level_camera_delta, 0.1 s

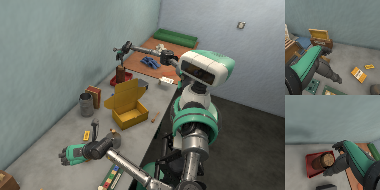R -114 843 1474, -1 100 -1, -47 1 88, 93, tips 15 -7 124, 22 101 125, 4 100 125, -13 101 122, -28 101 104. L -212 747 492, -11 86 50, 97 -1 23, 96, tips 15 12 123, 21 -105 124, 4 -106 125, -13 -107 122, -29 -105 102. Base. Camera 1085, 6 63 78, 99 -10 0

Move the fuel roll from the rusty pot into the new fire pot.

R507508516500503501499t500500500i500500500m500500500r500500500l500500500 L500500500500500500499t500500500i500500500m500500500r500500500l500501501 B500500500
